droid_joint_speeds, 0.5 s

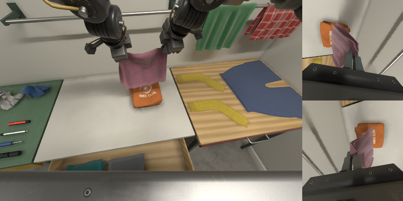R joints 115 18 -98 101 -67 -7 68, 616 -57 1259, 52 24 -82, -80 -20 -56, 6. L joints 129 15 -114 115 -67 -6 110, 574 115 1260, 58 0 -81, 80 20 57, 5. Torso joints 868. Base. Head 0 54. Camera 123 0 1553, 58 0 -81, 0 -100 0

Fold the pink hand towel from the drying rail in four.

[0.00, 0.00, 0.00, -0.01, 0.00, 0.00, -0.01, 0.98, 0.00, 0.00, 0.00, 0.00, 0.00, 0.00, 0.00, 1.00, 0.000, 0.000, 0.000, 0.000, 0.00, 0.00]
